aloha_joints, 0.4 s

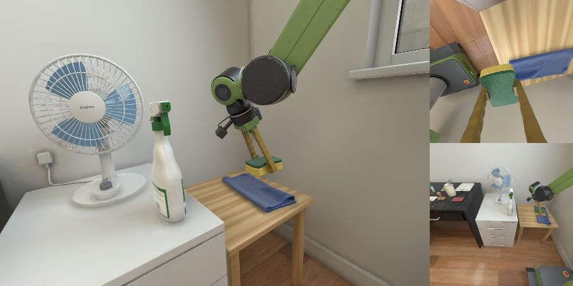R joints -24 37 144 -22 102 -62, 642 161 213, -6 -42 -91, 99 -12 -1, 52. Torso joints 49. Camera 264 587 422, 81 -54 -23, -57 -82 -6
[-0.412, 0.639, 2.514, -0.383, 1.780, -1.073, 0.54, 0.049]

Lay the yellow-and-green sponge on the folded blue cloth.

[-0.300, 0.766, 2.509, -0.404, 1.732, -1.175, 0.53, 0.049]
